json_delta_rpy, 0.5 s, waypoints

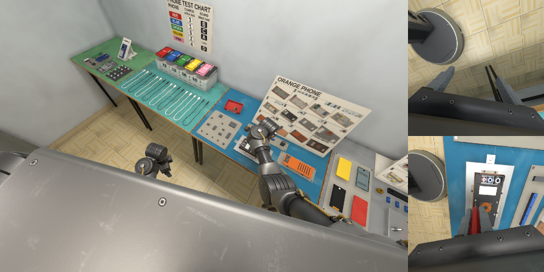R 548 -177 98, 0 0 -100, 100 -4 0, 16. L 309 287 63, 0 0 -100, 80 60 0, 94. Base. Camera 116 17 841, 50 13 -86, 26 -97 0

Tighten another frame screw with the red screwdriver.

{"right": {"position": {"x": 1.4, "y": 1.7, "z": 0.5}, "rotation": {"roll": 0.1, "pitch": 0.1, "yaw": 59.2}, "grip": 0.00}, "left": {"position": {"x": -0.2, "y": 0.0, "z": 0.0}}}
